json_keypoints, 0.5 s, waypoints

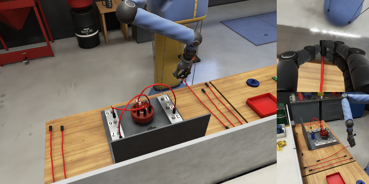R 543 -222 61, -28 -3 -96, -9 100 0, 6, tips 0 -15 176, 15 13 177, -15 14 178. Base. Camera 1612 -833 1003, -72 19 -67, 29 95 -4
{"arm": {"points": [576.7, -218.5, 176.1, 544.0, -234.8, 61.0, 541.6, -208.4, 61.0], "thumb": [0.0, -15.5, 175.6], "index": [15.2, 12.8, 177.1], "middle": [-15.2, 14.2, 177.8]}, "base": [0.0, 0.0, 0.000]}

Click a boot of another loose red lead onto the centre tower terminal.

{"arm": {"points": [554.2, -344.3, 237.5, 536.7, -356.4, 119.0, 535.8, -336.5, 118.8], "thumb": [0.0, 18.7, 155.5], "index": [15.2, -13.3, 164.6], "middle": [-15.2, -13.2, 164.2]}}
